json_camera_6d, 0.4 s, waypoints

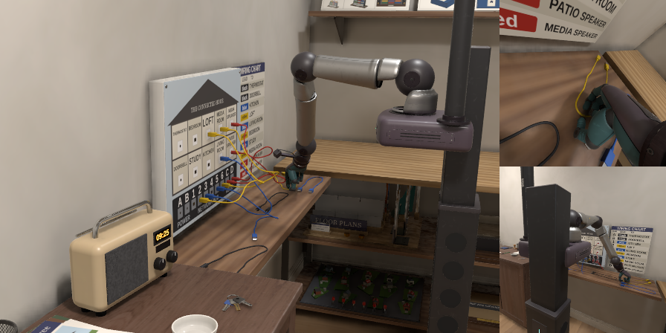R 160 97 2271, -6 97 23, -19 -23 95, 8, tips 18 31 106, 18 64 108, 6 44 75, -10 41 66, -21 39 60. Base. Camera 624, 1 -97 -24
{"arm": {"position": [0.160, 0.097, 2.271], "rotation": [-0.981, -0.015, -0.195, -0.186, -0.233, 0.954], "gripper": 0.008, "thumb": [0.018, 0.031, 0.106], "index": [0.018, 0.064, 0.108], "middle": [0.006, 0.044, 0.075], "ring": [-0.010, 0.041, 0.066], "little": [-0.021, 0.039, 0.060]}, "base": [0.000, 0.000, 0.000]}

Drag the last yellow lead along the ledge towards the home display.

{"arm": {"position": [0.160, 0.097, 2.271], "rotation": [-0.981, -0.014, -0.195, -0.187, -0.232, 0.955], "gripper": 0.001, "thumb": [0.018, 0.036, 0.106], "index": [0.019, 0.056, 0.108], "middle": [0.006, 0.043, 0.074], "ring": [-0.010, 0.041, 0.066], "little": [-0.021, 0.040, 0.059]}, "base": [0.000, 0.000, 0.000]}
